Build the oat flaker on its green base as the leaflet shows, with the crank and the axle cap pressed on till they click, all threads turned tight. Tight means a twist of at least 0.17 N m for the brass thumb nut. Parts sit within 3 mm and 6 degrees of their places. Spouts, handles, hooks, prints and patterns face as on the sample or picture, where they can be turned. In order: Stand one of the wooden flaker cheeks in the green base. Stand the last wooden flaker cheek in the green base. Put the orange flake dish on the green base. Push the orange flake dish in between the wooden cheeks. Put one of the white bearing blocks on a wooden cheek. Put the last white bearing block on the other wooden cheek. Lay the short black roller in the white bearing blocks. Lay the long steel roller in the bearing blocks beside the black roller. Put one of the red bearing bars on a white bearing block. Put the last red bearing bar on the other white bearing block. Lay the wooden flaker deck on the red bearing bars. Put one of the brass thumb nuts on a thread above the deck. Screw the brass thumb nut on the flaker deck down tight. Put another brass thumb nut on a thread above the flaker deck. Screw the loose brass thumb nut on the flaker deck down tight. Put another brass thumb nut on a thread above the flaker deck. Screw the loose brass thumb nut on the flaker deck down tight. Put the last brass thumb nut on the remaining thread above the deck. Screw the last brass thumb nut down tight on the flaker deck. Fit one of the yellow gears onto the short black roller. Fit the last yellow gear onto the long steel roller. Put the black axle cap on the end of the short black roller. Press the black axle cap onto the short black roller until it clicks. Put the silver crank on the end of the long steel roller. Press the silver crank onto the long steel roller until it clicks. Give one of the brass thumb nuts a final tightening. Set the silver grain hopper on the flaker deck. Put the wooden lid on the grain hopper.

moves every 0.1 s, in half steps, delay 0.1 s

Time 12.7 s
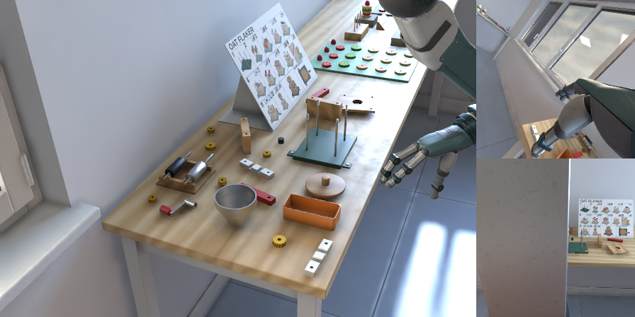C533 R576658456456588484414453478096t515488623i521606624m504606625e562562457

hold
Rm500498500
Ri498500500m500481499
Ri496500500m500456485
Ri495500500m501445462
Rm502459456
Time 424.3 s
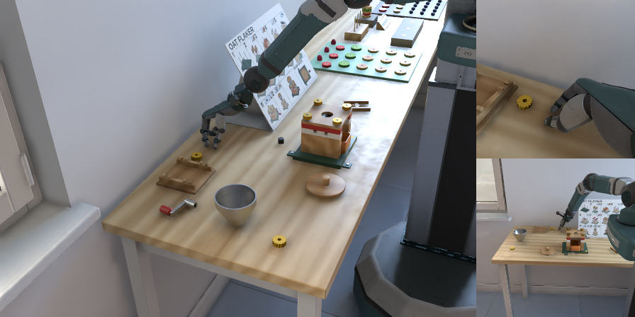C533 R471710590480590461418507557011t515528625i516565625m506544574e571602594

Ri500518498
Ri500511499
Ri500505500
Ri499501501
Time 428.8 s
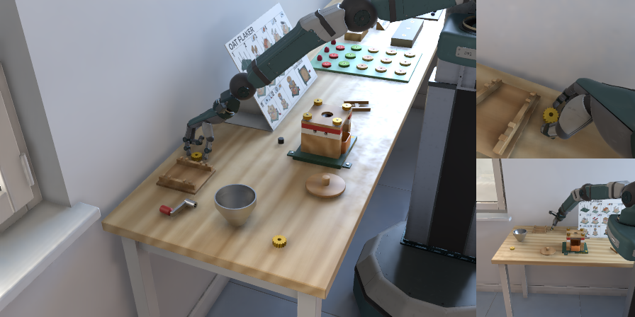C533 R461709577482589459415506552025t515519625i515574626m506544574e572616588

Rt500505500i500493500
Rt500505500i500493500
Rt500505499i500492499
Rt500502499i500496499
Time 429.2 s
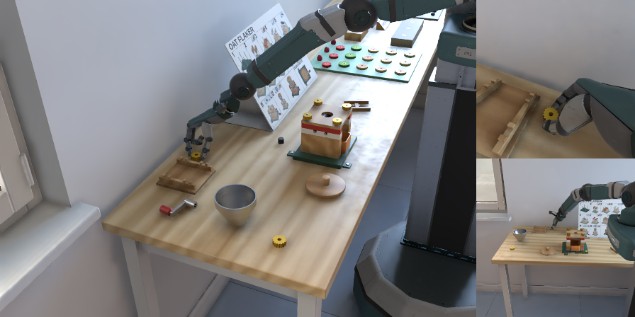C533 R461709577482589459415506552015t515526625i516568626m506544574e572616588

Rt501507498i501491497m500500499
Rt501514497i502486496m500500497
Rt501517496i502483495
Rm500500497
Rm500500497
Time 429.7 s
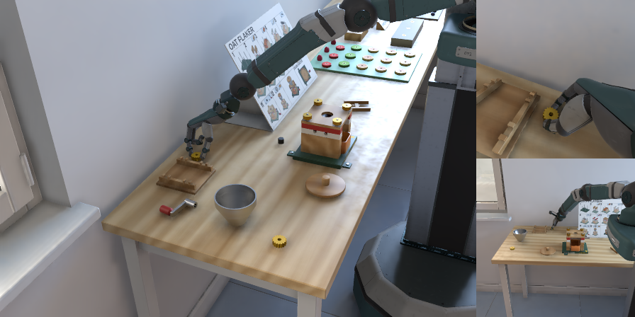C533 R461710577482590459415507552013t515527624i516565626m506544572e572616588

Rm500500497
Rm500500497
hold
R503500499m500500497
R506478496497502501500
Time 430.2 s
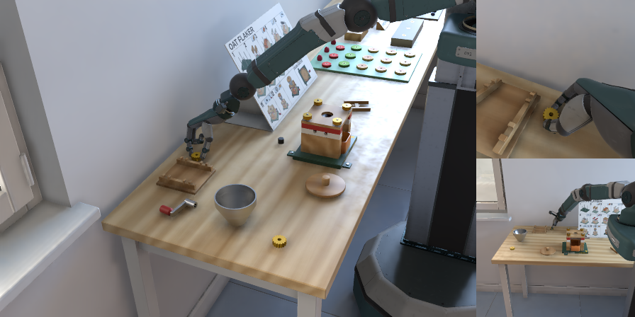C533 R461710577482590459415507552013t515527624i515565625m506544568e572616588

R515452491492506503500m500500497
R535444478483516510500t501515496i502486496m500500497
R557450468470524514500t501513496i502487496m500501498
R568456462465528516500t501515496i502486496m500501498
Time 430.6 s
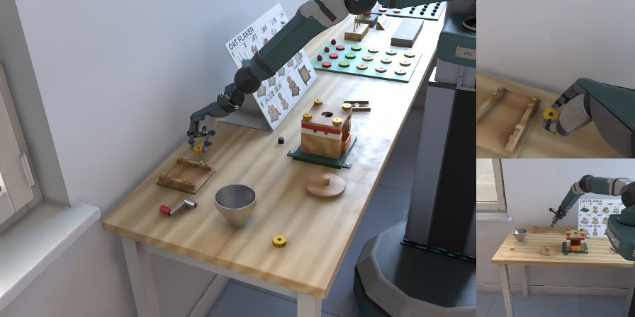C533 R465702575476586455418507556013t515527624i515565625m507544564e571601587

R570458458463526517500t501516495i502484495m500501499
R570460458461526516500
R570462458459524515500
R569464455457522514500
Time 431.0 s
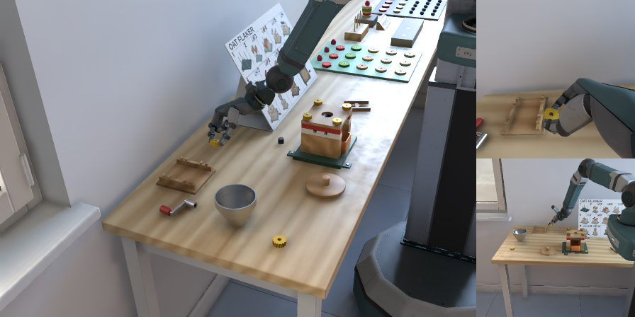C533 R479692566456567440429515569013t515527624i515565625m507545562e574582583

R569462455455518514500
R567462454456516512500
R567464454454514511500
R567464454451512512500
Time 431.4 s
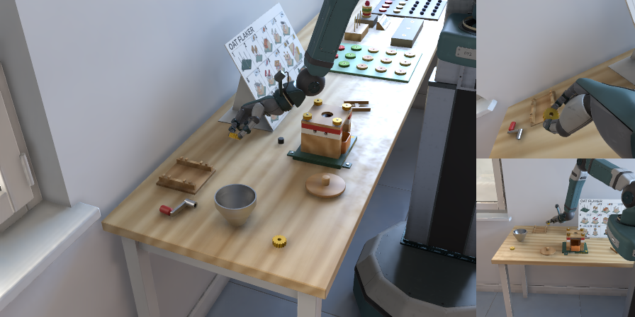C533 R493682557441540430437531572013t515527624i515565625m507545562e578574578

R567464454452510510500
R567464454450508509500
R567464454451506508500
R567464454452502506500
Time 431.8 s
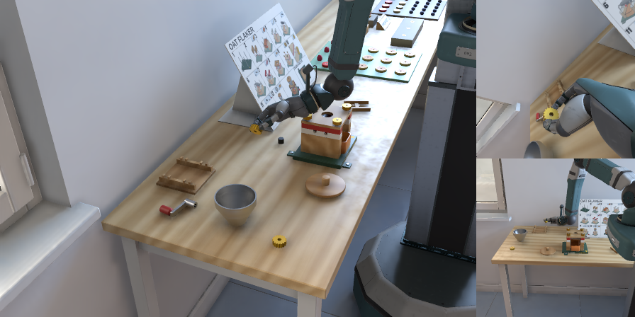C533 R507673548433509427440550562013t515527624i515565625m507545562e580570572

R564464456450500505500
R562466457450498505500
R558468460455496503500
R548474468464496502500
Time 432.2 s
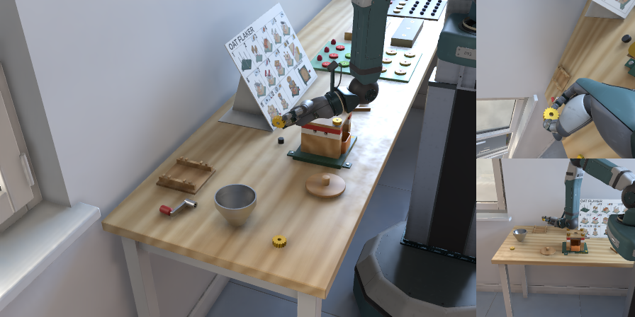C533 R521664539432481430438567541013t515527624i515565625m507545562e583569564

R534482477473496502500
R516492487t501514497i502486496
R505498493t500509498i501491498
Rt500507498i501492498
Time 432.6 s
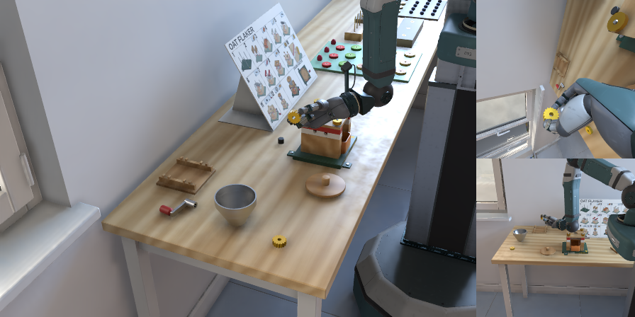C533 R529659535433466433437573526013t515527624i515565625m507545562e584569560

Rm500500501
R500500500
B494500500
B484500500
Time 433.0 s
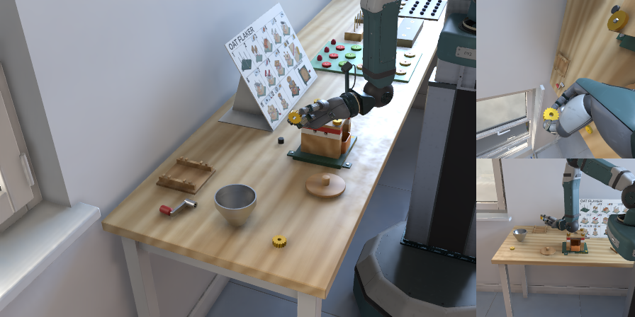C533 R529659534434466433437573526014t515526624i515565626m507545563e585569560

B472500499
B462500498
B453500498
B445500498
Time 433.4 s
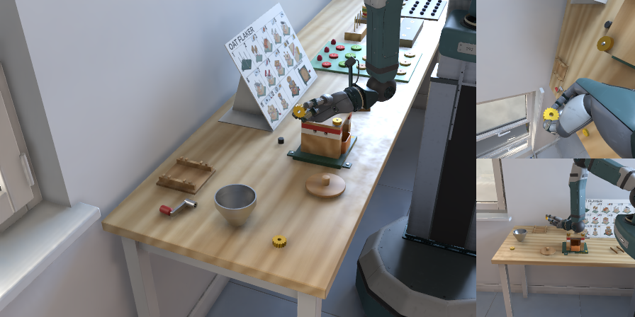C533 R533659544433466433437573526014t515526624i515565626m507545563e589569570

B439500498
B436500498
B434500497
B434500497
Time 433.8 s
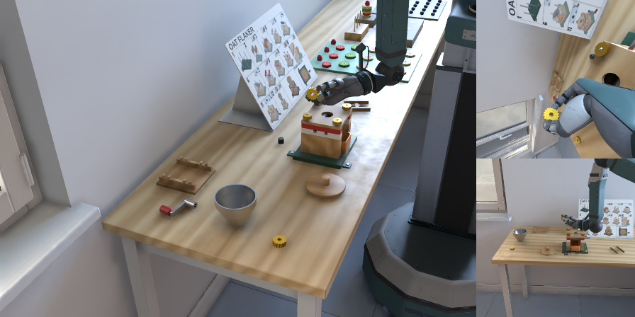C533 R544659568433466434437573526014t515526624i515565626m507545563e600569593

B436500498
B440500498
B447500498
B455500498
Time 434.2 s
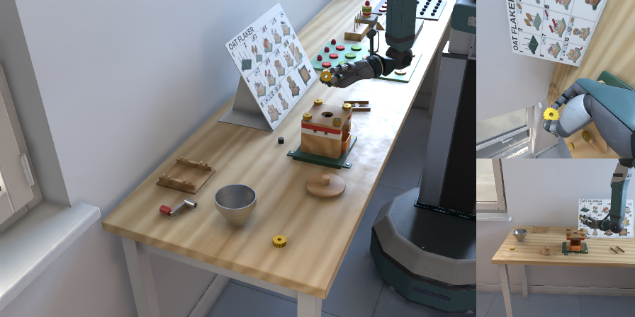C533 R557659593433466434437573527014t515526624i515565626m507545563e613569618

B464500499
B474500499
B486500499
hold
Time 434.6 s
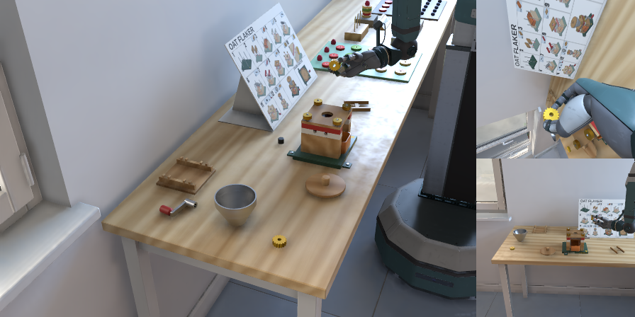C533 R564659609433466434437573527014t515526624i515565626m507545563e620569633

hold
hold
hold
hold
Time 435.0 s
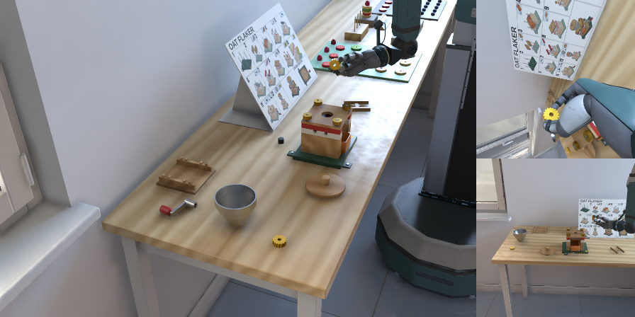C533 R564659609432466434437573527014t515526624i515565626m507545563e620569634

hold
R499524497501500503500
R499552497
R499580497502500505500
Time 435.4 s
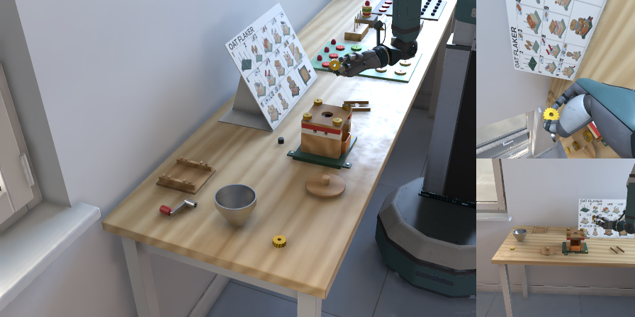C533 R564661609433466434437572527014t515526624i515565626m507545563e620571633

R497598497501500507500
R498604495501498507500t501509499
R498598495502498505500
R497576492503498503500t501511498i502490497
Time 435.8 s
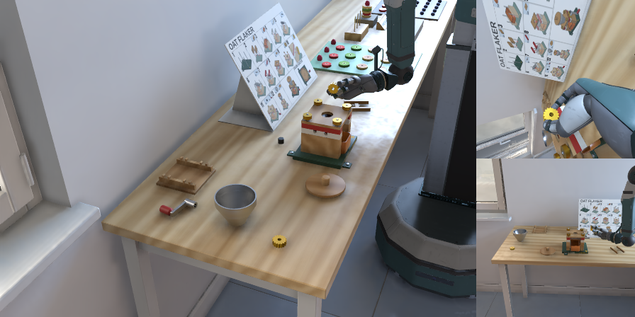C533 R563680608435463433433569527014t515526624i515565626m507545563e614593631

R495548491t501512497i502488497
R498524495t501513496i502486496
R499508497500500500500t500508498i501491498m500500499
Ri501492498
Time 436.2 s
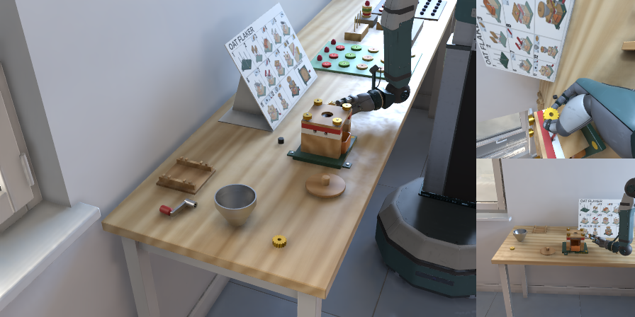C533 R563692607436463432432567528014t515527624i515565625m507545563e614606630

R500498500m500499500
Rm500500501
hold
R501500498497500492500
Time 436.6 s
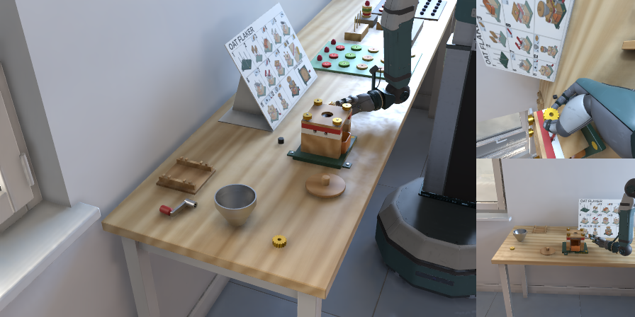C533 R563692606436463432431567528014t514527624i515566626m507545563e614606630

R498498495491500479500
R498496490488502473500
R498498488488502473500i502491498
R497500488491502481500
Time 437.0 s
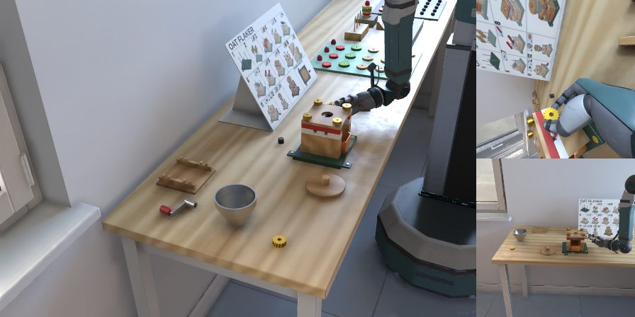C533 R562692606432467435440577524014t514527624i515566626m507545563e614600629

R494500489496500490500i501492498
R494498489
R495498491
R498500495500500500500
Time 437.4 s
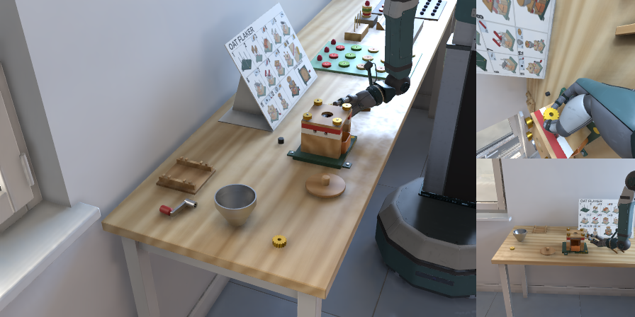C533 R561692603429471436448583520014t514527624i515566626m507545564e615596628

hold
R501500498
hold
hold
R497500492499500497500
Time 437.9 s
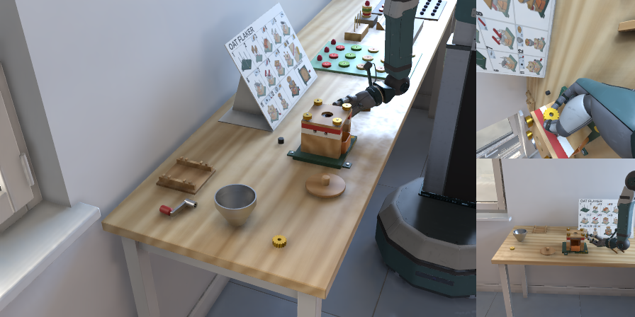C533 R561692602429471436448583520014t514527624i515566626m507545564e615596628

R492500483499498497500
R491500481499498497500
R492500483
R495498491501498498500
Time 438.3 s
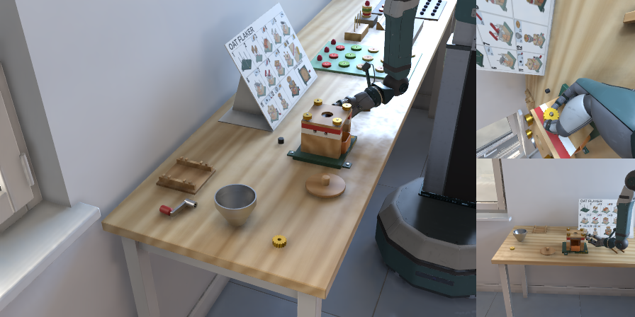C533 R560692600429471435449584519014t514527624i515566626m507545564e616596627

hold
Rt502507499
hold
R500500500t501506499i501494499
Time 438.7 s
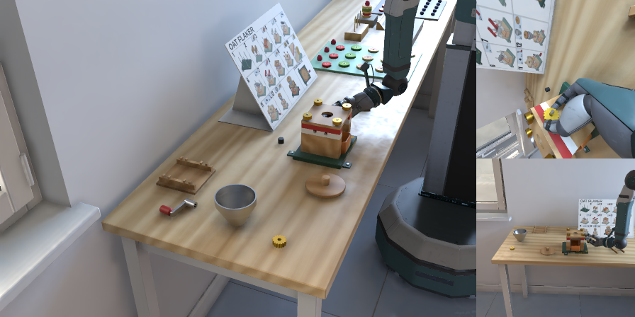C533 R559692599429472435450584519014t514526624i515566626m507545564e616595626

Rt499502500i500498500
Rt499499500i500501500
Rt499497500i500503500
Rt500495500i500505500
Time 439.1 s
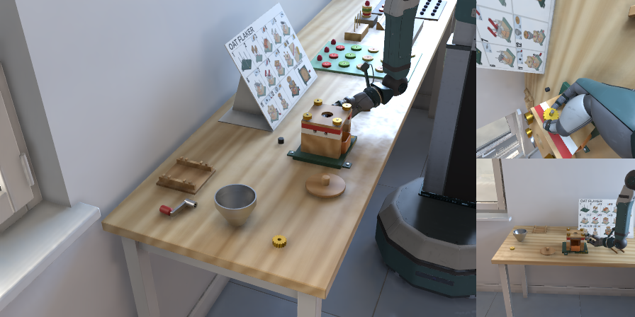C533 R559692599429472435450584519015t514526625i515567626m507545564e616595626

hold
Rt500498500m500499502
Rm500499505
Rt501500500m500500506
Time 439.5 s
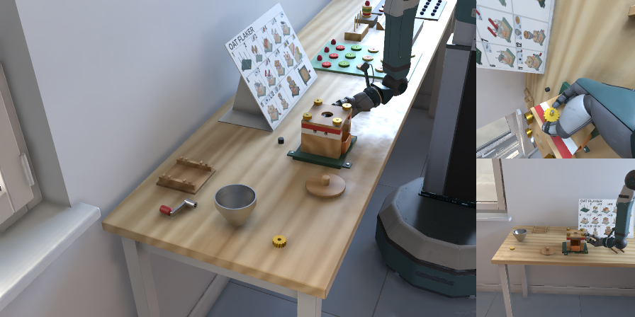C533 R559692599429472435450584519022t514521625i515572626m507545564e616595626

Rm500500506
Ri500500499m500499505
hold
Rm500500502
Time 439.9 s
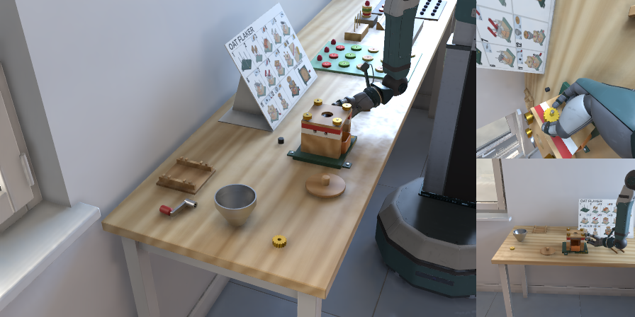C533 R559692599429472435450584519022t515521625i515572626m507544571e616595626

Rm500500502
hold
R503500503t500496500i500504500
R512500523500504500500
R520496541502506501500t500497500
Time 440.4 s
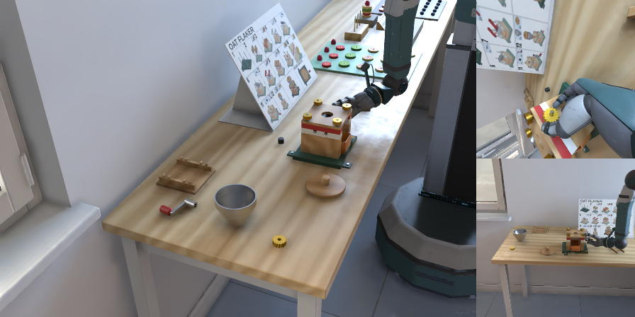C533 R559692599429472435450584519024t515520625i515574625m507543574e616595626

R519470538510504502500
R510440524520498504500
R494414498533492505500
R482402477541486506500
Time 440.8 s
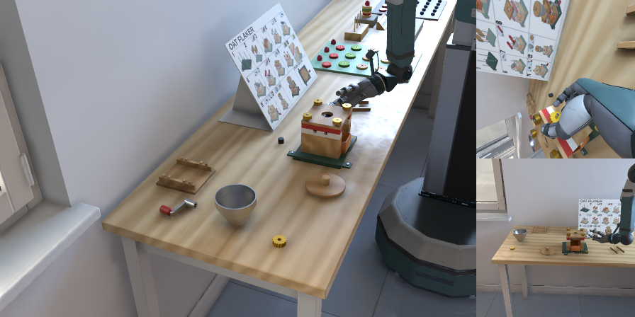C533 R562684606429478433449581528027t515518625i515576625m507543574e616588630

R478414465543482505500
R480436461545480506500
R479458458545478506500
R479474458543478507500
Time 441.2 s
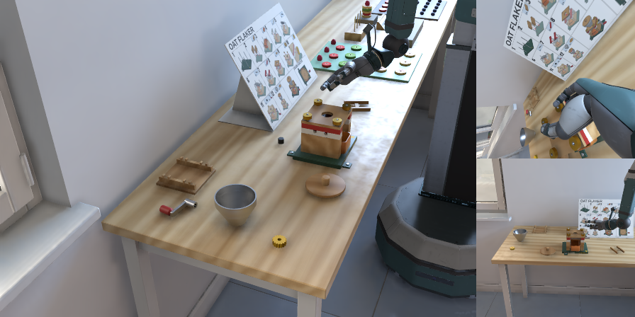C533 R558668598440500420440566545027t515518625i515576625m507543574e623566632

R480484459543476507500
R481492457543474507500
R481496457543474507500
R481502457542474505500
